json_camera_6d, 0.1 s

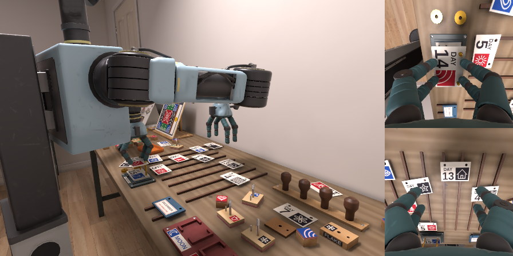R 114 33 892, 4 97 22, 54 17 -83, 94, tips 19 -55 131, 19 55 131, -19 56 131, -19 -55 131. L -200 107 813, 4 97 22, 86 -14 49, 38, tips 19 27 131, 19 -27 131, -19 -27 131, -19 27 131. Base. Camera 357, -4 -98 -22
{"right": {"position": [0.114, 0.033, 0.892], "rotation": [0.842, -0.148, 0.518, 0.538, 0.167, -0.826], "gripper": 0.094, "thumb": [0.019, -0.055, 0.131], "index": [0.019, 0.055, 0.131], "middle": [-0.019, 0.056, 0.131], "ring": [-0.019, -0.055, 0.131]}, "left": {"position": [-0.200, 0.107, 0.813], "rotation": [-0.509, -0.172, 0.844, 0.860, -0.143, 0.489], "gripper": 0.038, "thumb": [0.019, 0.027, 0.131], "index": [0.019, -0.027, 0.131], "middle": [-0.019, -0.027, 0.131], "ring": [-0.019, 0.027, 0.131]}, "base": [0.000, 0.000, 0.000]}

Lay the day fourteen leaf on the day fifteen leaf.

{"right": {"position": [0.114, 0.033, 0.892], "rotation": [0.842, -0.149, 0.518, 0.538, 0.166, -0.826], "gripper": 0.094, "thumb": [0.019, -0.055, 0.131], "index": [0.019, 0.055, 0.131], "middle": [-0.019, 0.055, 0.131], "ring": [-0.019, -0.055, 0.131]}, "left": {"position": [-0.200, 0.117, 0.816], "rotation": [-0.511, -0.172, 0.842, 0.859, -0.143, 0.492], "gripper": 0.023, "thumb": [0.019, 0.019, 0.129], "index": [0.019, -0.017, 0.129], "middle": [-0.019, -0.017, 0.129], "ring": [-0.019, 0.017, 0.128]}, "base": [0.000, 0.000, 0.001]}
